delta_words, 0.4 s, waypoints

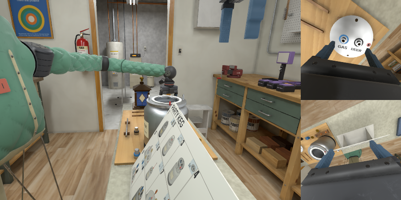R 176 -34 374, 0 100 0, -2 0 -100, 110. L 124 338 1106, -1 100 0, 93 1 37, 94. Base. Camera 1189, 0 27 96, 100 -1 0

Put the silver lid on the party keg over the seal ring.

R right 0 tipaway 0 L right 1 down 50 tipaway 0 open 3 B500500500
